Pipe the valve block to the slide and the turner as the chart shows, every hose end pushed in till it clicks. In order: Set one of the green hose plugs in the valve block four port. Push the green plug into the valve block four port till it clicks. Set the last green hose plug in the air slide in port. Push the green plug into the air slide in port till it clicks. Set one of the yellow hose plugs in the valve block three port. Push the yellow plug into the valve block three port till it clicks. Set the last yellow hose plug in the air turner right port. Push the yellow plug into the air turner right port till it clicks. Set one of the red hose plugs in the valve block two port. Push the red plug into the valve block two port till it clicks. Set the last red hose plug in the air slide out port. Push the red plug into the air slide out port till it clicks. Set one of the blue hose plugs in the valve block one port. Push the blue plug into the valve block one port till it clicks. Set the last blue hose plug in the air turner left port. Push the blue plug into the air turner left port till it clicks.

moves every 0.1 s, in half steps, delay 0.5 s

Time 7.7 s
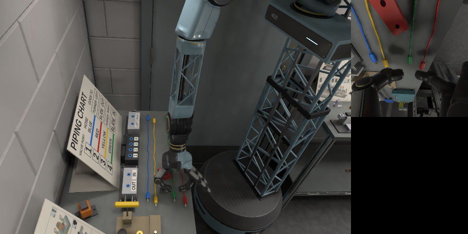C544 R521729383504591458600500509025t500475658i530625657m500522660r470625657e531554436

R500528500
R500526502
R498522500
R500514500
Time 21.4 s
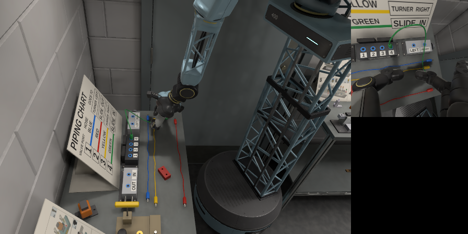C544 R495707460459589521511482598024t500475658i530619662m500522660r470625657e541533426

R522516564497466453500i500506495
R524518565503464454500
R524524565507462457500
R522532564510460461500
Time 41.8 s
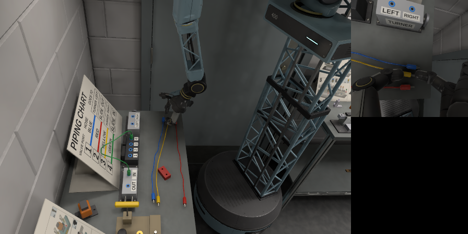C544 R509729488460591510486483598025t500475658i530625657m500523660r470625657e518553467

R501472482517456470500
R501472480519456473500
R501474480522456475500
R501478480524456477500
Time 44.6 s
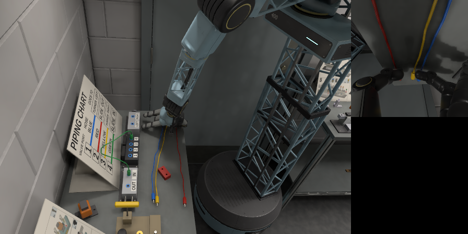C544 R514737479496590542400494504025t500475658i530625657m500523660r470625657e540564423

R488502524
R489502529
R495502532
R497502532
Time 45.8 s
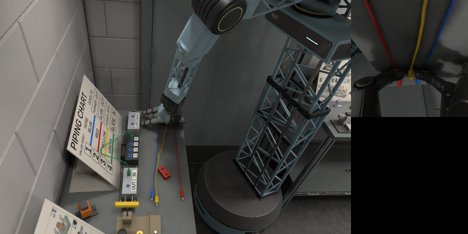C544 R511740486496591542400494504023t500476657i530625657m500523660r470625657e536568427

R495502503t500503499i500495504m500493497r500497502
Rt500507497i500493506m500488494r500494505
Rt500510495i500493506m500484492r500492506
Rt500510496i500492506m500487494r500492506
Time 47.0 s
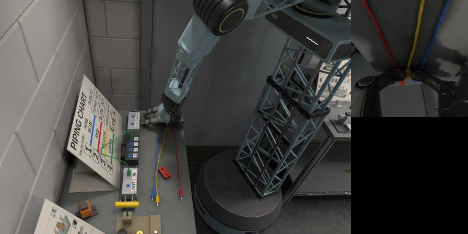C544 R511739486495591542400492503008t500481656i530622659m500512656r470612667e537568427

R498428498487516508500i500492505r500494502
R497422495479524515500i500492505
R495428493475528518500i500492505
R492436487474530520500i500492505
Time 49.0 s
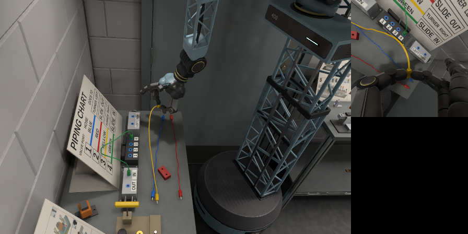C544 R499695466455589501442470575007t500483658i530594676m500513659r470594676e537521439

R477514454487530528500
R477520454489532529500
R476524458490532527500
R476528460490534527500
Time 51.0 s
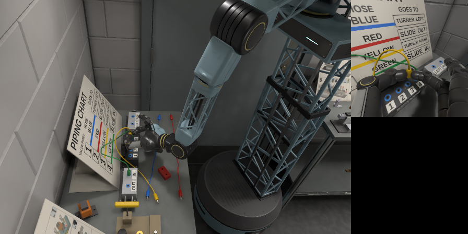C544 R471714439422540549553501585007t500483658i530594676m500513659r470594676e549574413

R500518498503500496500
R502532498503500494500
R502532498503500496500
R502522498
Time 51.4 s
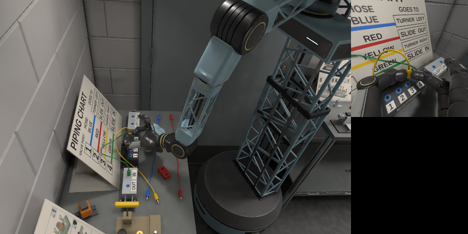C544 R471714439422540548553501585007t500483658i530594676m500513659r470594676e549574413

R502516500
R500514500
R498510500
R500510500
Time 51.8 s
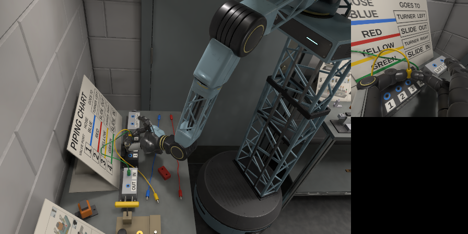C544 R472718439423541549553498585007t500483658i530594676m500513659r470594676e549577413

hold
hold
hold
R502504502
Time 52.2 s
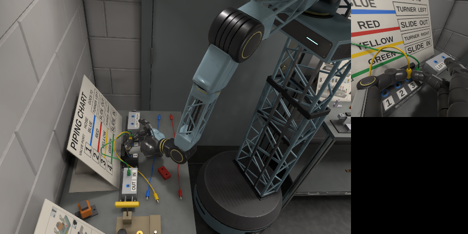C544 R472722439423541549553498585007t500483658i530594676m500513659r470594676e549581414

hold
hold
hold
R500500500
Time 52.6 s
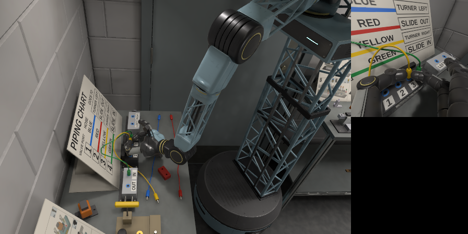C544 R472723438423541549553498585006t500483658i530594676m500513659r470594676e549582414

R500496500500500500500
R500494500501500508500e514510488
R500496502502500514500
R500500500502500511500
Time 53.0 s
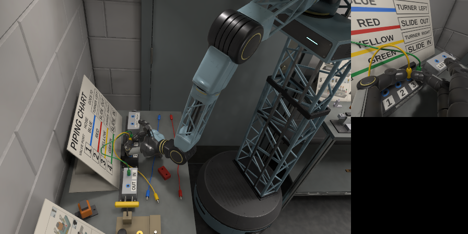C544 R472723438423541549553498585006t500483658i530594676m500513659r470594676e549582414

R498502502
R498506502
R500510502
R500510498
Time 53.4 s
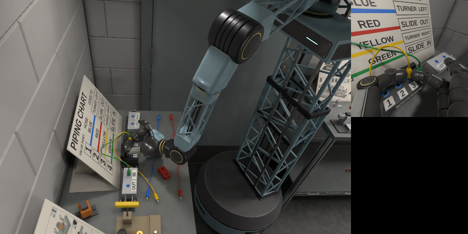C544 R471722438422539549553499585006t500483658i530594676m500513659r470594676e550582413

R500510500
R500508500
hold
hold
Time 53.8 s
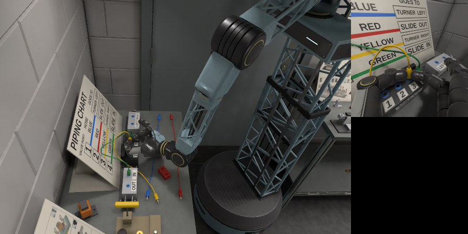C544 R471722439420535549553501585006t500483658i530594676m500513659r470594676e552586412

hold
Rt500508497m500491496
Rt500499503i500530480m500504505r500531481
Rt500502503m500501505
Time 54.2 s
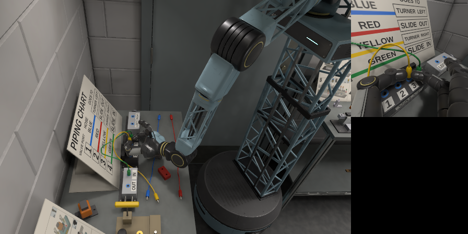C544 R471723439420535549553500585006t500483658i530594676m500513659r470594676e552587413

Rt500503502
Rt500504498i500508495m500496498r500506495
Rt500508495i500497503m500490494r500496503
Rt500504497i500492506m500495497r500491507
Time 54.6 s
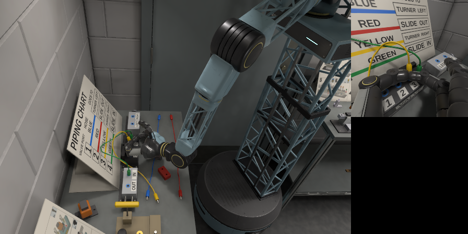C544 R471724438420535549553500585000t500488655i530594676m500506655r470594676e552587413

Rt500502499i500492506m500497500
Rt500501499i500492506m500498500r500492506
Rm500498499r500492505
Ri500495504m500498499r500494504
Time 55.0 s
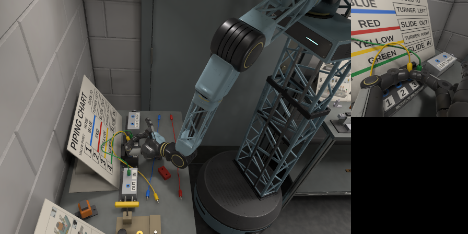C544 R471724438420535549553501585000t500488659i530623658m500508660r470624658e552587413

Rt500501499i500496503r500497502
Ri500498501
R504500499m500499499
Rr500501500
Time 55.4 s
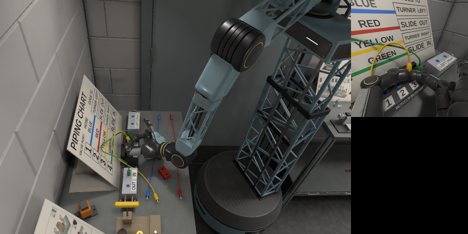C544 R471724438420535549553501585000t500488658i530615664m500508660r470615665e552587413

hold
R500498500
R500500500r500501499
Rr500503498
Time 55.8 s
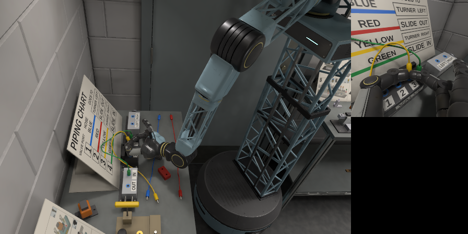C544 R471724438420535549553501585000t500488658i530610668m500508660r470610668e552587413

Rr500502498
Rr500501499
Rr500501499
Rr500498501
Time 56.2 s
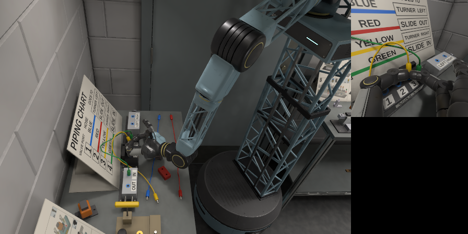C544 R472724438420535549553501585000t500488658i530610668m500508659r470611668e552587412

hold
R502500498
R507500497
R507500497
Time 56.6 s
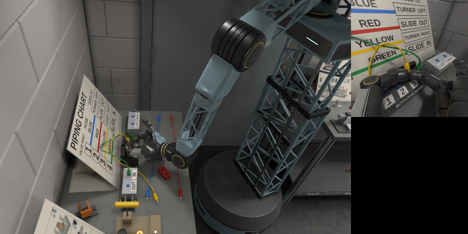C544 R472724438420535549553501585000t500488658i530610668m500508659r470612667e552587412

R504502499
R502504498
R502504498
R502504500
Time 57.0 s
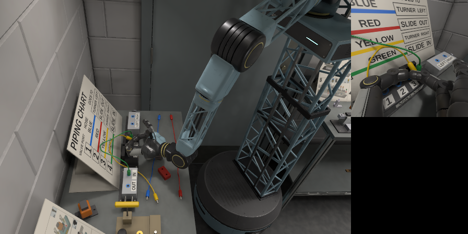C544 R472724438420535549553501585000t500488658i530610668m500508659r470610668e552587412

hold
R500502500
hold
Rt500502499
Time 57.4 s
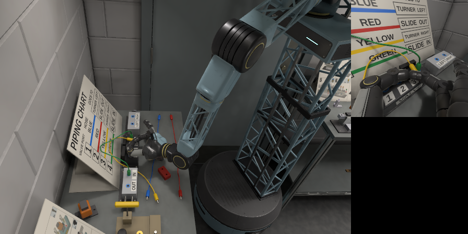C544 R473725437420535549553500585000t500488658i530610668m500508659r470610668e553588412

hold
Rm500498500
Rm500498499
hold
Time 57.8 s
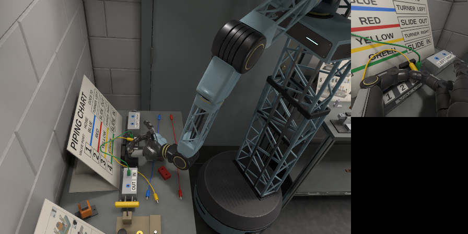C544 R473725437420535549553501585000t500488658i530610668m500508659r470610668e553588412

hold
hold
hold
R500498502t500501499i500501500
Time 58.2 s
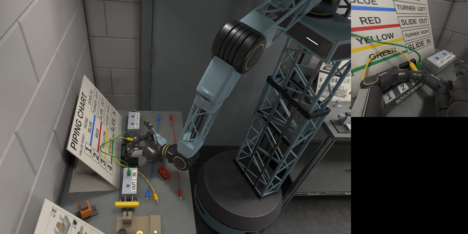C544 R473725437420535549553501585000t500488658i530610668m500508659r470610668e553588412

R502494500t500498499i500505497m500503500r500505497
R513490494t500493500i500510493m500508501r500511492
R527482486t500491500i500513490m500511501r500513490
R548462481502500498500r500510492
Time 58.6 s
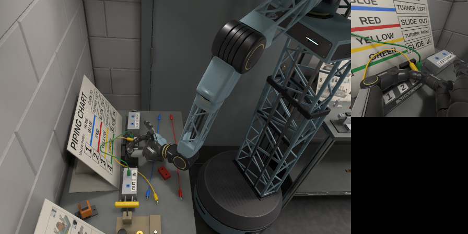C544 R473725437420535549553501585000t500488658i530610668m500508659r470610668e553588412

R562440478505498495500t500499500m500501500
R568434466510498485500t500498500m500502500
R564444454514498476500t500496500m500504500
R550468427513502472500t500495500
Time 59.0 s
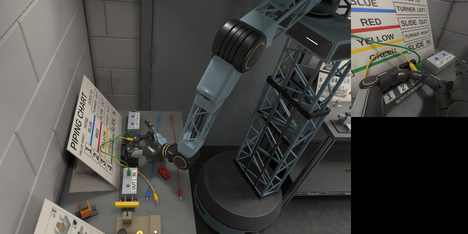C544 R474724437420535549553501585001t500486658i530614665m500511659r470615665e553587412

R540490405506506473500m500504500
R529508393496512473500
R523516392490514472500
R519520394487512470500e482498513
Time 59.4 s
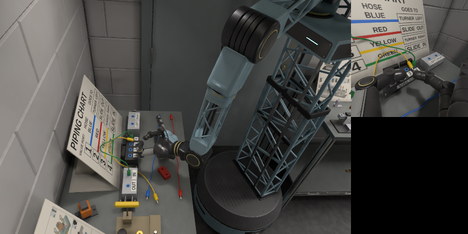C544 R486714432421537549551495586014t500481658i530624657m500517660r470625657e557574406

R517522395483508469500
R517524393481506469500
R516528397482504471500
R515538405482500475500
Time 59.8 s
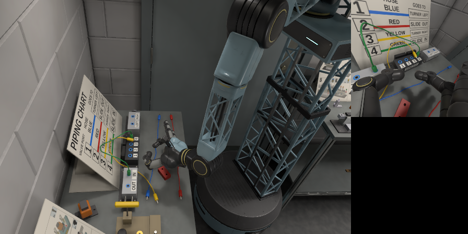C544 R496711414431550553551481584023t500476658i530624657m500522660r470625657e557565405

R513546419483498481500
R508544449485498490500
R503536478
R498522498496500499500
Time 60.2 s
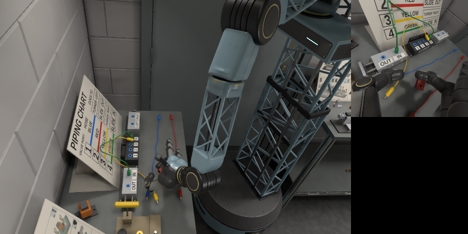C544 R500715392448568552553479582024t500476658i530624657m500523660r470625657e553566408

hold
hold
hold
R498504512
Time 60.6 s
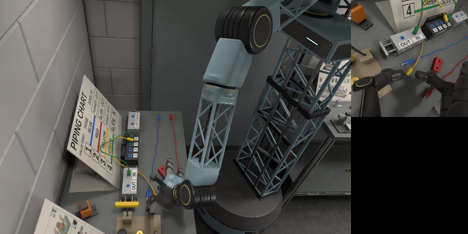C544 R503724375458579544551480584024t500476658i530624657m500523660r470625657e552576410

R492508525
R488514537
R485520540
R491526529
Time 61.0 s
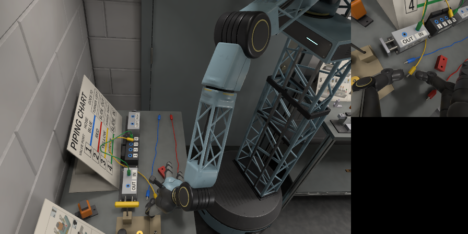C544 R503727375458580543551481584024t500476658i530624657m500523660r470625657e552578410

R496528512
R500530502
R500530500
R500524500
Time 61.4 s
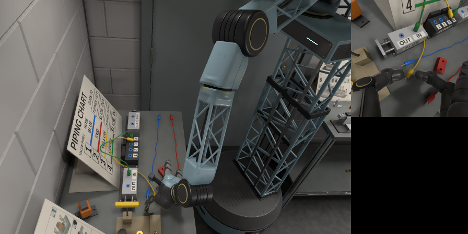C544 R501728379458580543551481584024t500476658i530624657m500523660r470625657e551578412

R502516502
R509508506
R521502509
R528500513
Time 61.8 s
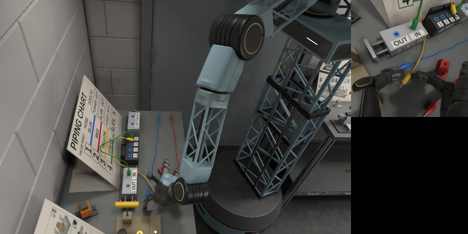C544 R500734383458580543551481584024t500476658i530624657m500523660r470625657e550582413

R532500515e508478489
R534500518
R534498516
R522500512
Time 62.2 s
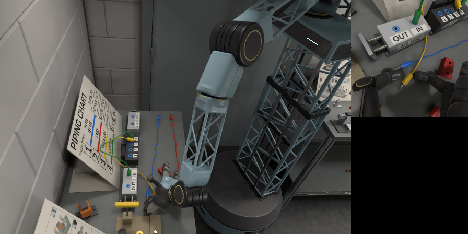C544 R501738383458580543551481584024t500476658i530624657m500523660r470625657e551586413

hold
hold
hold
R500492500497504493500
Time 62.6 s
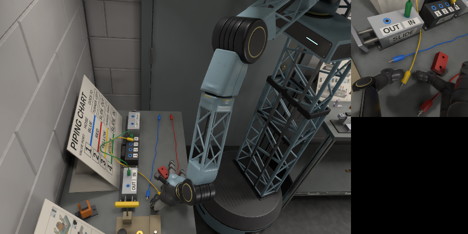C544 R507738386458580543550482584024t500476658i530624657m500523660r470625657e552582411

R500484500494510485500
R498474500488518474500
R500470502482524463500
R498464502476530458500
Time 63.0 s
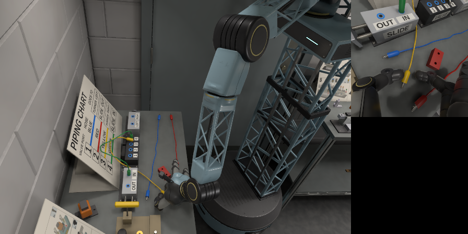C544 R510738387458580543551481584024t500476658i530624657m500523660r470625657e552581411

R498462502473534455500
R498464500468536456500
R498464500464536460500
R498464500461536463500
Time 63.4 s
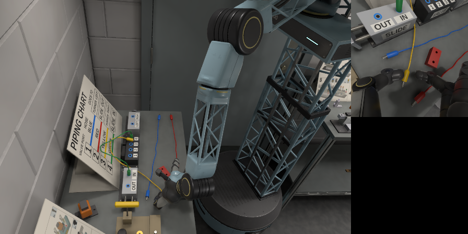C544 R511735387469585542554480582024t500476658i530624657m500523660r470625657e546577416

R498462500461536467500
R500460500457536475500
R498462498452536482500
R498498498455532493500
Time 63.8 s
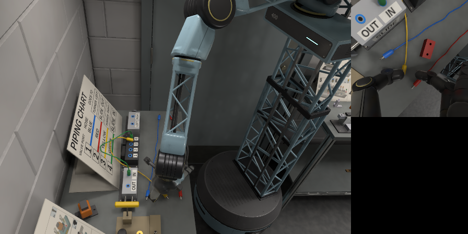C544 R511728387504596528565477572024t500476658i530624657m500523660r470625657e530573439

R500540500459526502500
R502554498473518504500
R502544500485508504500
R502524500
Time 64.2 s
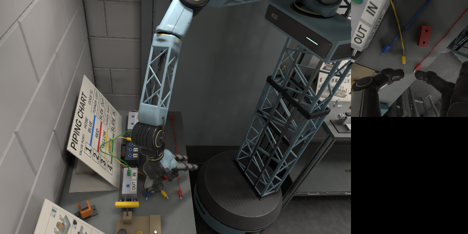C544 R512721386527596497578480560024t500476658i530624657m500523660r470625657e518573466

hold
hold
hold
R498506502500494500500
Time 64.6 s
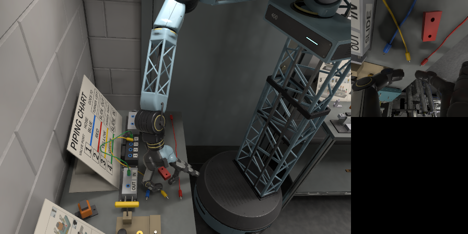C544 R511725385525591467587493548024t500476658i530625657m500523660r470625657e515580487

R495512503500486500500
R495520505500478498500
R495522503500472498500e510538489
R500526502502478500500e509532481
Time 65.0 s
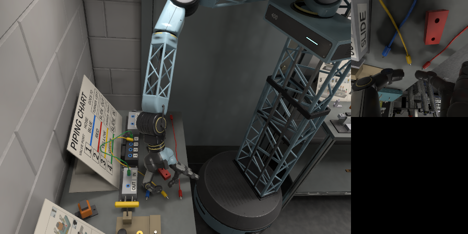C544 R511728385524591465588496548024t500476658i530625657m500523660r470625657e516583488

R500526498e507526483
R500528500500496500500e508526491
R500526500e507524493
R500524500
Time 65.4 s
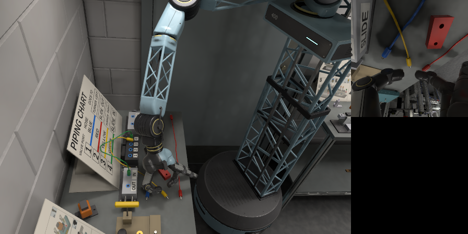C544 R511730385527590467583495555024t500476658i530625657m500523660r470625657e517588489

R502520500
R500512500
hold
Rt500499501
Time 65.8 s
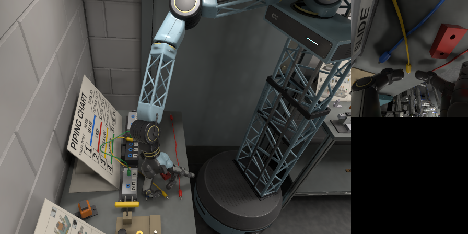C544 R511736386531591471577495564024t500476658i530625657m500523660r470625657e518595486

hold
Rt500502501m500498500
Rt500504501m500495500
Rm500495500
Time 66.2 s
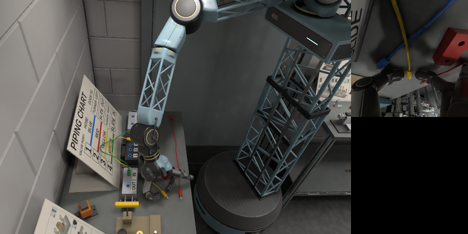C544 R511740386531590471576495564023t500476657i530625657m500523660r470625657e519598485

Rt500504501m500495500
Rm500495500
Rt500502501m500495500
Rt500503501m500495500
Rm500495500
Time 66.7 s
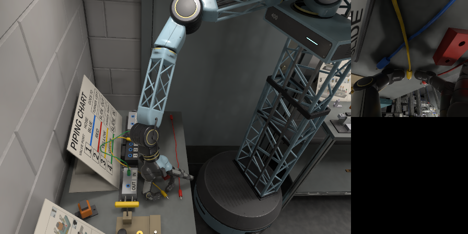C544 R511740386531591471576495564019t500478657i530626656m500520660r470625657e519598485

Rt500500499m500497498
Rt500503497i500496503m500491494r500497503
Rt500507495i500492507m500486491r500493506
Rt500509495m500485491r500491508
